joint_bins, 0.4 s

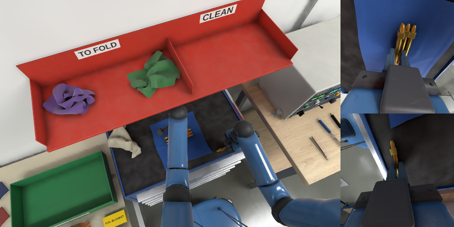R joints -2 -2 110 0 -108 -85, 416 -202 17, 0 0 -100, 100 -4 0, 10. L joints -23 30 69 0 -98 -69, 570 9 34, 0 0 -100, -100 2 0, 17. Torso joints 841. Base. Camera 238 157 991, 42 -14 -90, -37 -93 -2

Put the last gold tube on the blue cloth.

128 131 135 128 118 129 0 128 129 135 128 120 128 45 128 128 128 128
